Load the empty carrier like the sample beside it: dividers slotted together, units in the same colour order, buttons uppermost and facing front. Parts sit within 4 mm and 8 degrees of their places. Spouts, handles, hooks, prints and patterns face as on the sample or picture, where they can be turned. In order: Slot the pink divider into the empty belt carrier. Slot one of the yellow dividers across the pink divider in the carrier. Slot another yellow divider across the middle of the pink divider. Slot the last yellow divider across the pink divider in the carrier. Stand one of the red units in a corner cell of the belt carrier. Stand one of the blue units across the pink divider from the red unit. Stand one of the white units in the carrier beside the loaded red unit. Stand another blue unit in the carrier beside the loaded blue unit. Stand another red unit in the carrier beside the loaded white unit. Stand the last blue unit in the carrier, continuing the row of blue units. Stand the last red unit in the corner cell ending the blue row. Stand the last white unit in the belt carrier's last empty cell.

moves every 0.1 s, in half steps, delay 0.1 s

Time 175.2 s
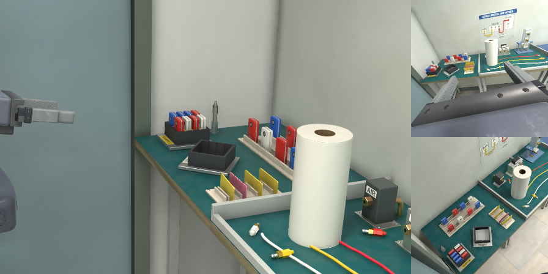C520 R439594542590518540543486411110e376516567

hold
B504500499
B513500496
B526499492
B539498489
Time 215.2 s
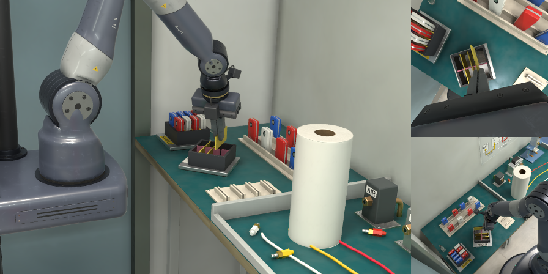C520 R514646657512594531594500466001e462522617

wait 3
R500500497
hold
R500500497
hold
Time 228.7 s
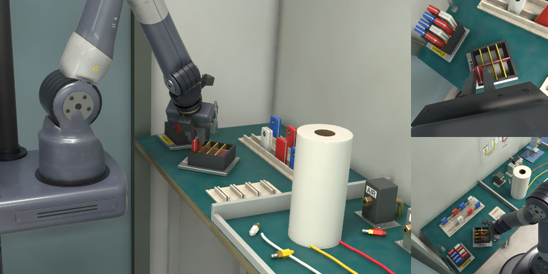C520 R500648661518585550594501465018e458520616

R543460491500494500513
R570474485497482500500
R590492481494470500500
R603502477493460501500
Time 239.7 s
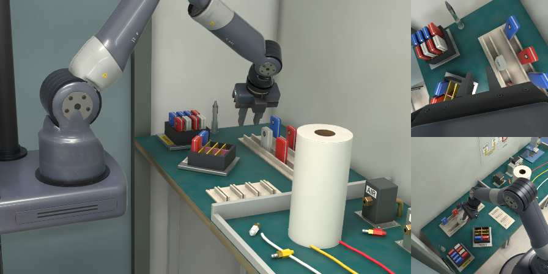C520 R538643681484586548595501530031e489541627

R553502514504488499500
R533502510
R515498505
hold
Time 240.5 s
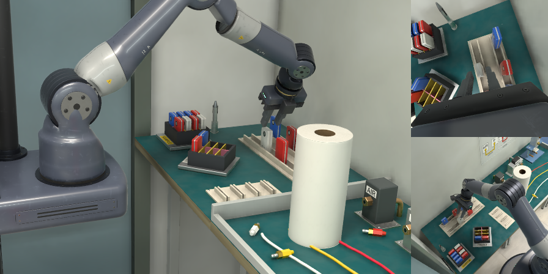C520 R548644684480585549593500538027e495548629

R493518504501498499496
R491524508
R494524508
R493520507
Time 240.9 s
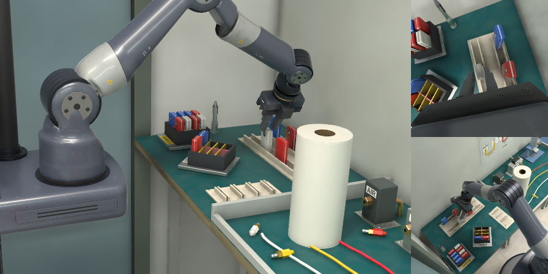C520 R547650686480585549592500539024e496550630

R496514504
R497508503
hold
hold
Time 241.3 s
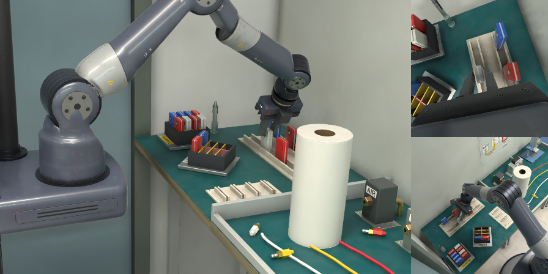C520 R546651687480585549592500539024e496551631

R497496497500500500496
hold
R499498499500500500496
hold
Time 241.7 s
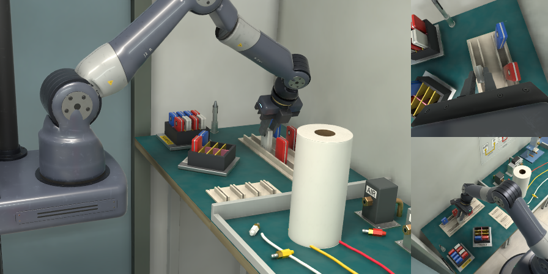C520 R546651687480585549592500539016e496551631

R499498499500500500496
hold
R499498499500500500496
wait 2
R499484499
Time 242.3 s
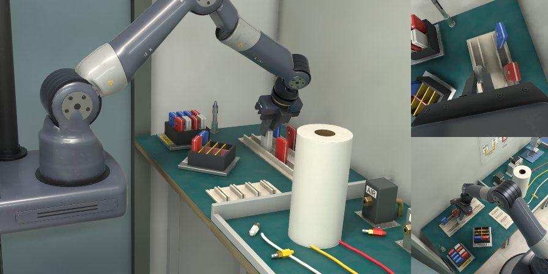C520 R546651687480585549592500539015e496551631

R497468497
R492452491500502500500
R482444484500508503500
R457452464498526507500
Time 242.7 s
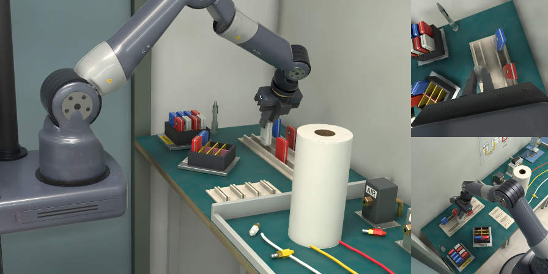C520 R545642685480585549593501536015e492545629

R432468446498542513500
R421484437496552517500
R421494437496558520500
R418496434500560521500
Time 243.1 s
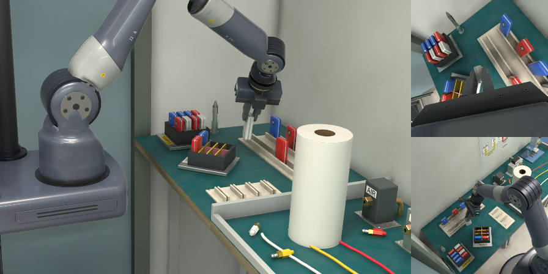C520 R527638671492584554599514493015e477530620

R420498435502556520500
R425498438502542517500
R436498450502526511500
R454500464500512506500
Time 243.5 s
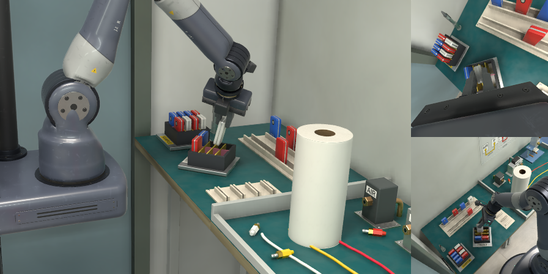C520 R512638659499582557591525466015e465523612

R470500476
R485500486
hold
hold
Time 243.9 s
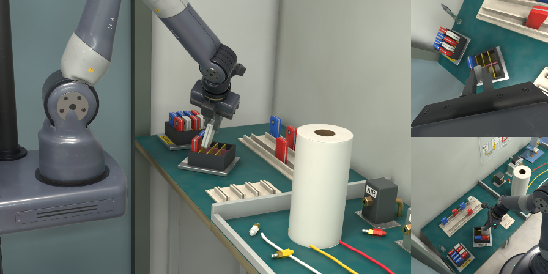C520 R509638657498582557591525466015e462521610

hold
R499508501
R497518503501500501500
R499516501
R500508500
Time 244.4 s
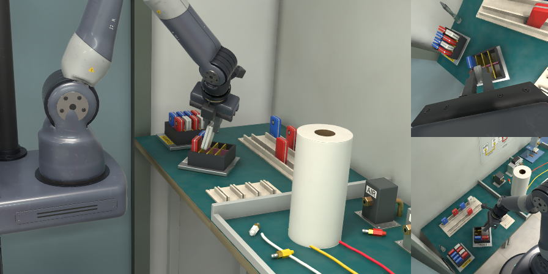C520 R508640657498582557591526466015e465522611

R503502497
R504500499499500499500
R500500500498500491500
R493500501495500486500
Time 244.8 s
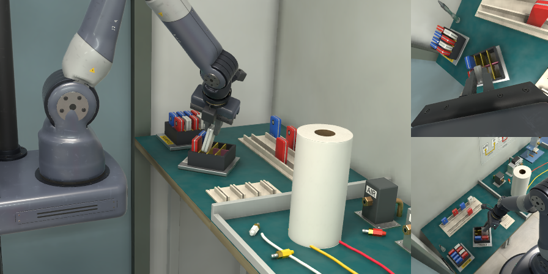C520 R509641657499583556591525466015e464522612

R490508501495500486500
R490520504495500488500
R491526502496500490500
R493526501498500491500
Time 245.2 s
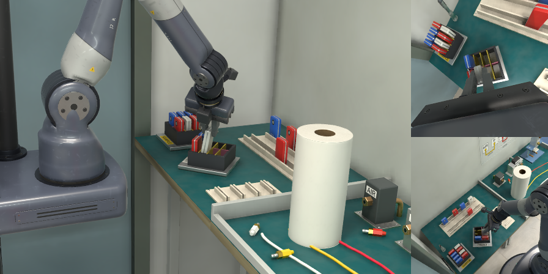C520 R507644658507584553593514466015e463522613

R496522501499500493500
R496518501499500493500
R497514500497500494500
R499510499
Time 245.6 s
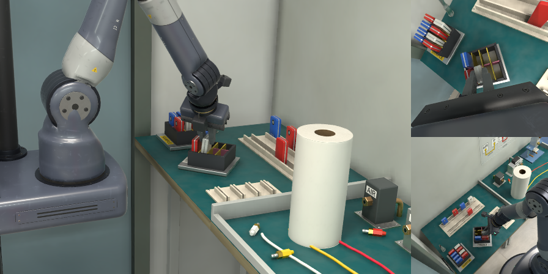C520 R506649658512585552593508465015e466523615

hold
hold
hold
R499500499500500500510
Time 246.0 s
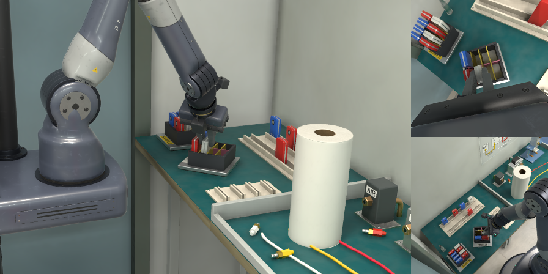C520 R506650658512585552593507465015e466524615

R499500499500500500503
R499500499
hold
hold
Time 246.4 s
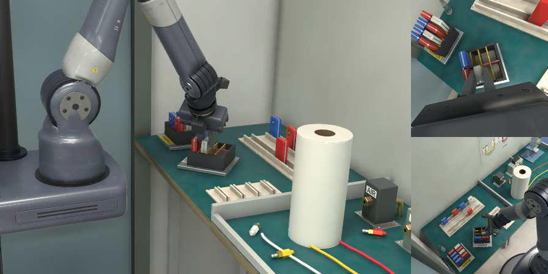C520 R506650658512585552593507465018e466524615

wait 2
R500484500
R503470500
R511460509500498500500
R524460524500496500513
